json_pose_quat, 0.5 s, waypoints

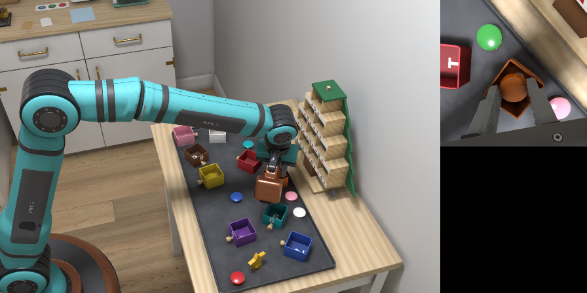R 818 70 55, 9 19 -98, 90 -43 0, 34. Camera 487 -849 1050, 13 72 -68, 98 -18 -1
{"arm": {"position": [0.818, 0.070, 0.055], "rotation": [0.055, -0.840, -0.532, -0.089], "gripper": 0.034}}

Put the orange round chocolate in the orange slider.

{"arm": {"position": [0.818, 0.071, 0.037], "rotation": [0.001, -0.848, -0.530, -0.002], "gripper": 0.031}}
